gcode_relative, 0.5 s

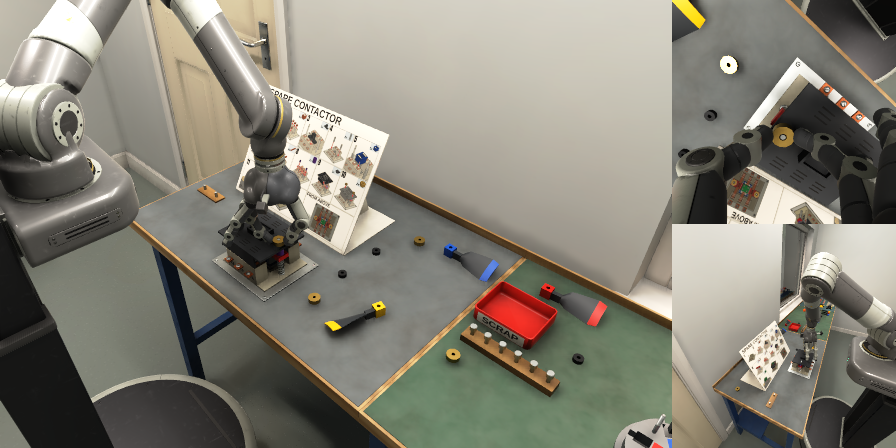R 410 -120 117, 0 0 -100, -63 78 0, 21, tips 0 -24 176, 30 103 173, 0 20 178, -30 97 175. Base. Camera -90 -890 831, 52 60 -60, 75 -66 -1

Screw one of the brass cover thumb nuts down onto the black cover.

G91 G1 X0.4 Y0.1 Z11.4 A0.0 B0.0 C29.6 S32.5
M100 (thumb) 0.0 -6.5 1.1
M100 (index) 0.0 9.5 -6.1
M100 (middle) 0.0 8.2 1.1
M100 (ring) 0.0 12.7 -7.0
